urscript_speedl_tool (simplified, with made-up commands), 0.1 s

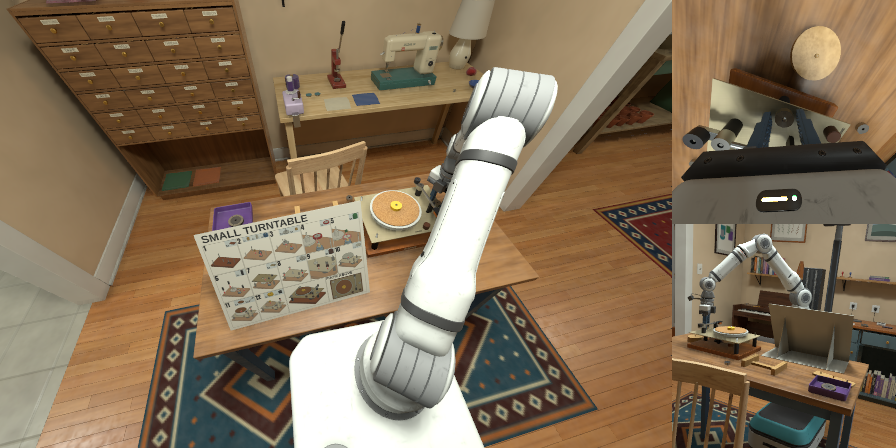R 360 644 613, 0 100 0, 61 0 -79, 35. Base. Head -11 51. Camera 1546, 0 78 62, 100 0 0

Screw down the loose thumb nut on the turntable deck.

speedl(in_tool([0.000, 0.000, 0.000, -0.03, 0.01, -2.24]), a=5)
rq_move(174)
set_base([0.000, 0.000, 0.00])
set_head([0.00, 0.00])
